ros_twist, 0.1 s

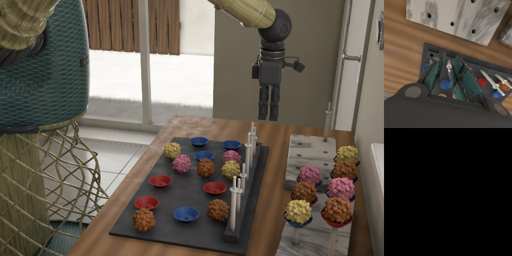R 806 -187 160, 1 1 -100, -3 -100 -1, 22. Base. Camera 841 -1386 627, -18 90 -40, 98 20 0

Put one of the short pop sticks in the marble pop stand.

twist: {linear: {x: -0.041, y: -0.027, z: -0.052}, angular: {x: 0.00, y: 0.00, z: 0.00}}
gripper: {position: 0.022}
cmd_vel: {linear: {x: 0.000, y: 0.000}, angular: {z: 0.00}}
